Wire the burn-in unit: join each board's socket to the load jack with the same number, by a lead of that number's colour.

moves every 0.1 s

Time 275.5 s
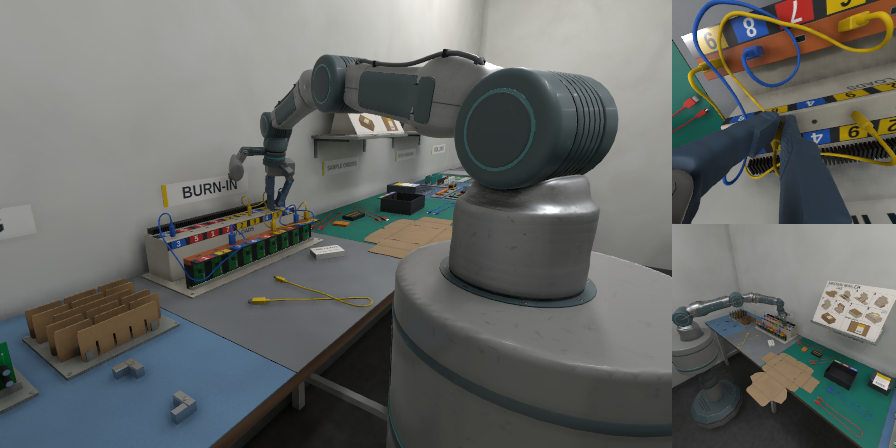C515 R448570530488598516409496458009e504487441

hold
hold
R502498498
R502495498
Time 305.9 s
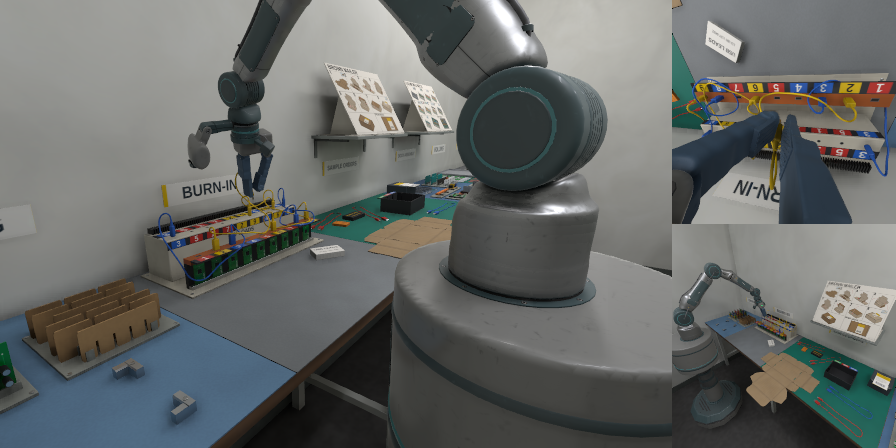C515 R442548481492596529417510445008e504435406

R469510545504511515500
R475517537503507510500
R480521527503505506500
R485523517502503504500
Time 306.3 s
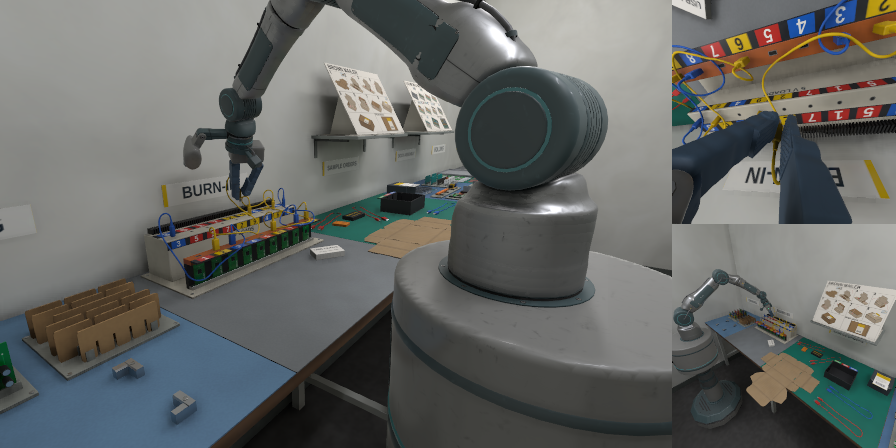C515 R431555497482592534410498456008e499446415

R490522510
R494518506
R497512503
R498506500
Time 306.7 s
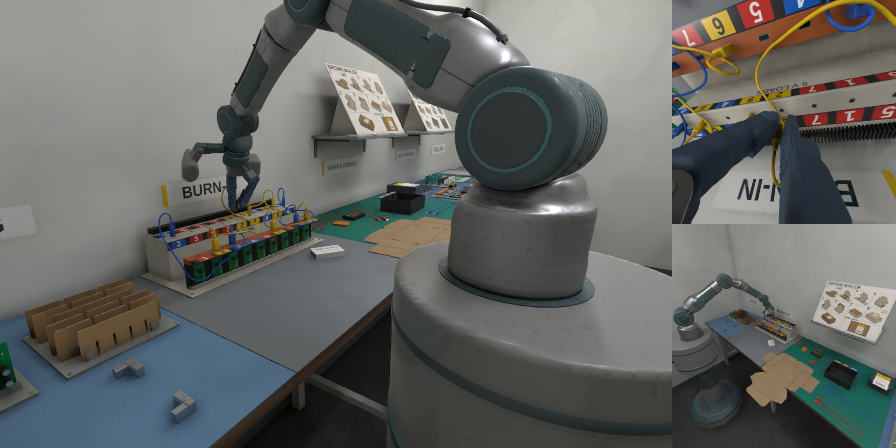C515 R427562500481592535410497457008e496453418

R500503499
hold
hold
hold
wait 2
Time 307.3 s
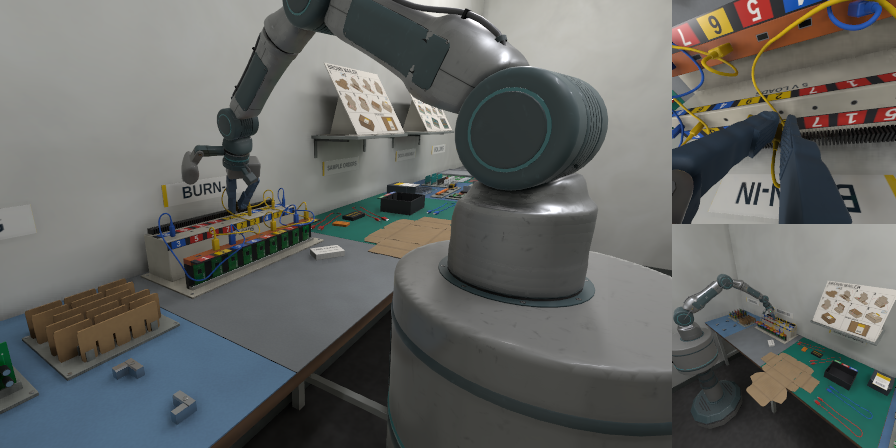C515 R427564500481592535410497457008e496454419

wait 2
R500500498
R501501497501500500500
R501503496
R501502496
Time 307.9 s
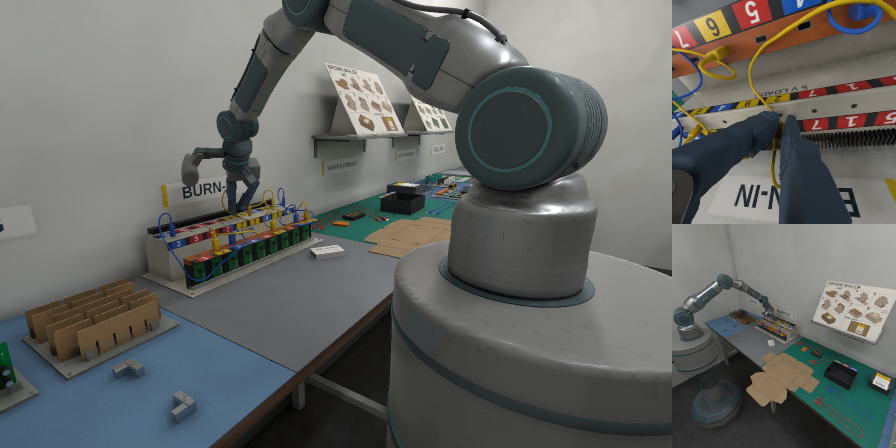C515 R427565500481592535410497457008e495454419

R501503497
R501503498
R500503499
R499503501
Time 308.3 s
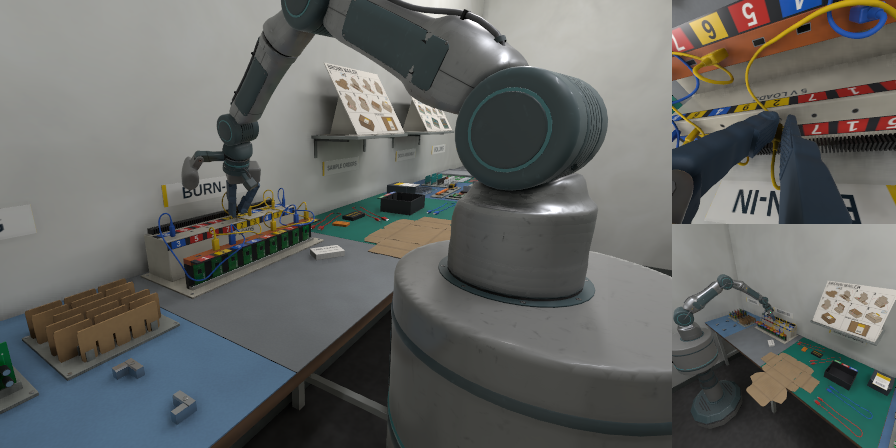C515 R427567499481592535410498457008e495455419

R499503502
R500503501
R501503499
R501504498
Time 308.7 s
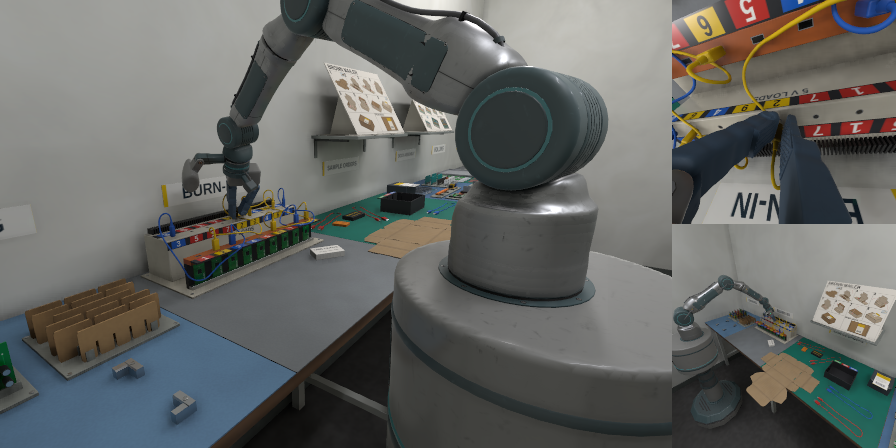C515 R427568500480591536410497457008e495456420

R501505498
R501506498
R501507498
R501508498
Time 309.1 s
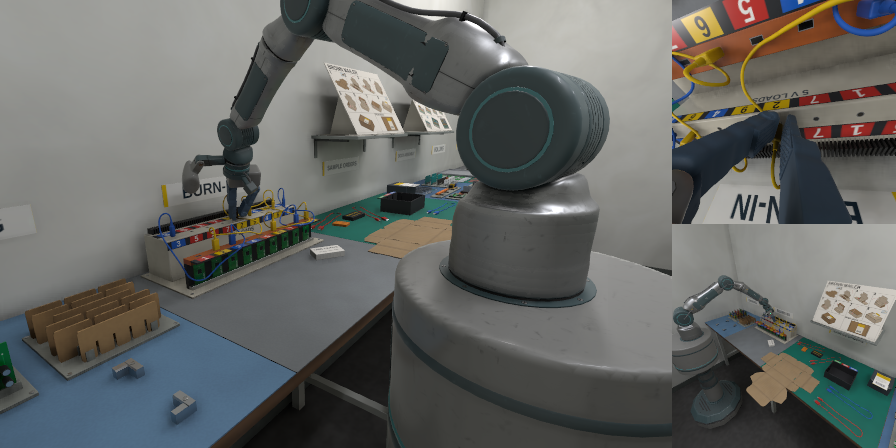C515 R427569500480591536410498457008e494457420

R501510498
R501510498
R501512498498500499500
R502512498493500496500
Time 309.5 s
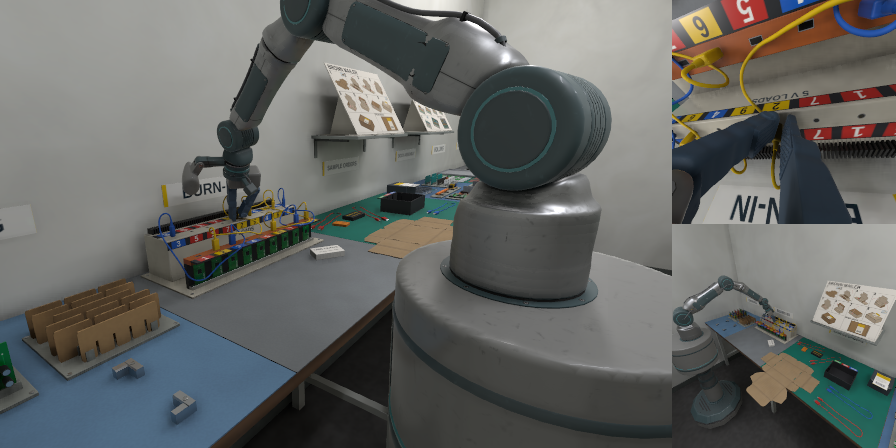C515 R427570500481591536410498457008e494457420

R502512496487500494500
R503512496484500493500
R503512496485500493500
R503512496489500495500
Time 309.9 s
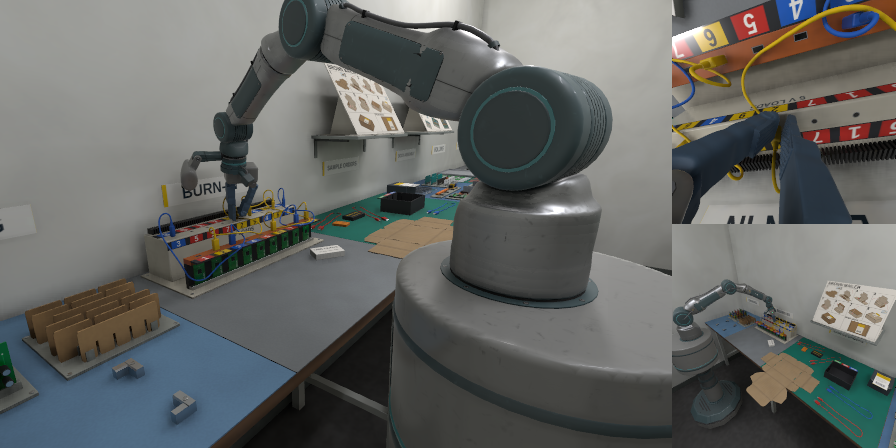C515 R427569499490598519410499457008e492465424

hold
hold
hold
R501508498
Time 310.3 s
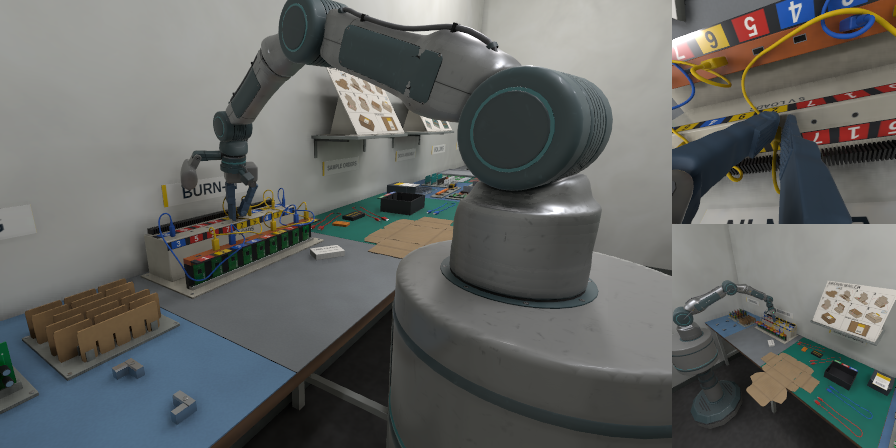C515 R427569499490598518410499457008e492467424

R501504498498500500512
R501503498498500500500
hold
hold
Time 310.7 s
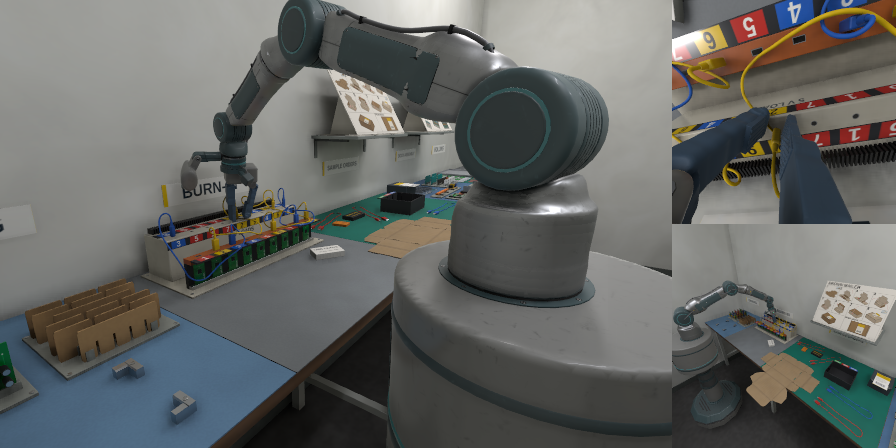C515 R427570499490598516410498457020e492467425

hold
R501497499
R500495499
R500494499
hold
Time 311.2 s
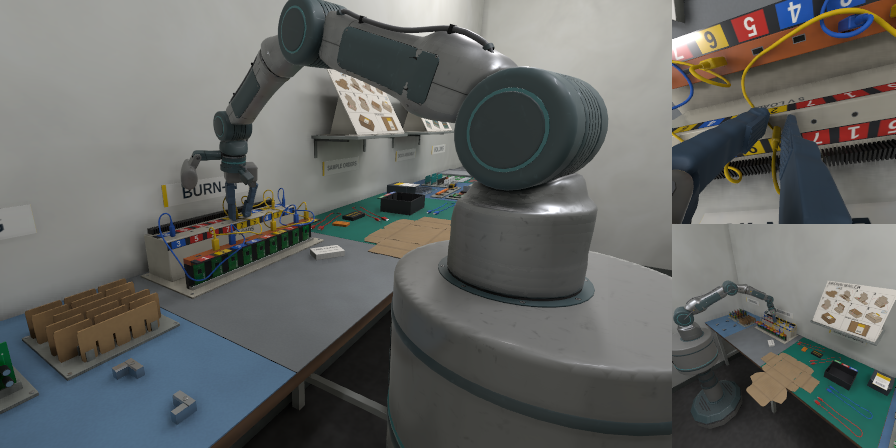C515 R427569499490598516410498457020e492467425

hold
hold
R501497497
R501495496
